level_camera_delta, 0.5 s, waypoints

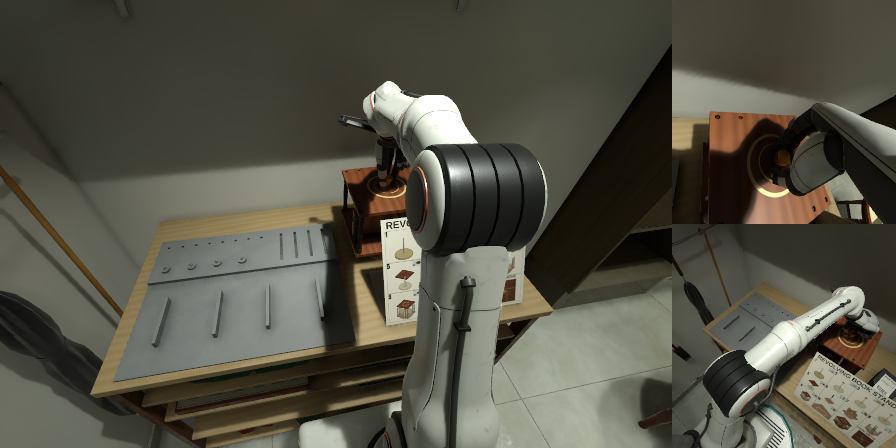R 157 487 745, 1 100 -2, 49 1 87, 31, tips 21 41 177, 33 92 178, 9 93 178, -14 57 94, -30 55 85. Base. Camera 1568, 0 67 74, 100 0 0

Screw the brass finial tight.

R502500500501439502500t500500500i500500500m500500500r500500499l500500500 B500500500
